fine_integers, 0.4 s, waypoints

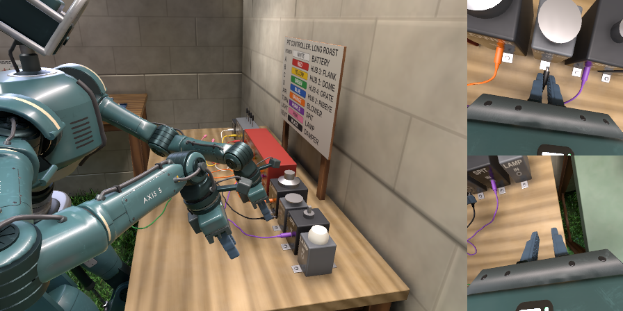R 449 -301 138, 41 1 -91, 2 -100 0, 26. L 593 -82 56, 41 -1 -91, -1 -100 0, 11. Base. Camera 355 -827 579, 17 90 -40, 98 -18 1
44941,-30132,13763,-30692,-303,-6545,2567,59274,-8177,5615,30678,-231,6641,1070,0,0,0

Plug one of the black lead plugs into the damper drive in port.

44940,-30130,13763,-30693,-304,-6545,2567,60259,-7944,5267,30720,36,6645,0,0,18,1
